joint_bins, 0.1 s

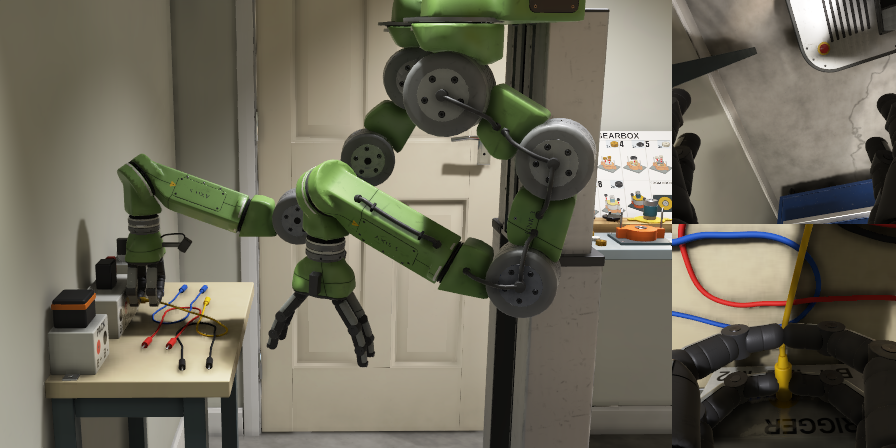R joints 4 29 7 73 125 141 32, 589 -233 31, 0 0 -100, 2 100 0, 0, tips 19 -6 131, 18 7 131, -18 10 129, -18 -11 129. L joints -21 -60 60 117 125 147 122, 256 113 76, 4 -9 -100, -93 35 -7, 126, tips 18 74 147, 18 -74 147, -18 -74 147, -18 74 147. Torso joints 669. Base. Camera 282 1348 550, -4 -97 -22, -100 4 1

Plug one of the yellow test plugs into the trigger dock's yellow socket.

128 128 128 128 128 128 128 1 128 117 135 128 142 138 128 140 137 128 116 137 128 128 128 128 128 128 128 255 128 128 128 128 128 128 128 128 128 128 128 128 128 128 128 128
